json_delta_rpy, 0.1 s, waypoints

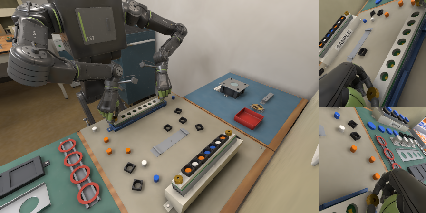R 345 -108 42, 0 0 -100, 64 -76 0, 10, tips 18 30 106, 18 65 108, 6 44 69, -10 40 61, -21 40 55. L 350 171 41, 0 1 -100, -84 54 0, 10, tips 19 -29 106, 18 -64 107, 6 -44 69, -10 -40 61, -21 -40 55. Base. Camera 870 -289 520, -60 52 -61, 65 76 1

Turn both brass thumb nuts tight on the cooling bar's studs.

{"right": {"position": {"x": 0.9, "y": 1.3, "z": 0.2}, "rotation": {"roll": -0.2, "pitch": -0.3, "yaw": -26.9}, "grip": 0.00, "thumb": {"thumb_x": 1.3, "thumb_y": 9.4, "thumb_z": -3.4}, "index": {"index_x": 1.8, "index_y": -11.0, "index_z": -5.1}, "middle": {"middle_x": 0.0, "middle_y": 0.0, "middle_z": -3.0}, "ring": {"ring_x": 0.0, "ring_y": 1.0, "ring_z": -3.0}, "little": {"little_x": 0.0, "little_y": 0.0, "little_z": -2.0}}, "left": {"position": {"x": 0.3, "y": 0.4, "z": -0.2}, "rotation": {"roll": -0.9, "pitch": -0.1, "yaw": -27.0}, "grip": 0.00, "thumb": {"thumb_x": -0.2, "thumb_y": -10.4, "thumb_z": -4.1}, "index": {"index_x": 1.7, "index_y": 10.2, "index_z": -4.3}, "middle": {"middle_x": 0.0, "middle_y": 0.0, "middle_z": -3.0}, "ring": {"ring_x": 0.0, "ring_y": 0.0, "ring_z": -3.0}, "little": {"little_x": 0.1, "little_y": 0.0, "little_z": -1.4}}, "base": {"forward": -0.4, "left": -0.4, "turn_left": 0.0}}
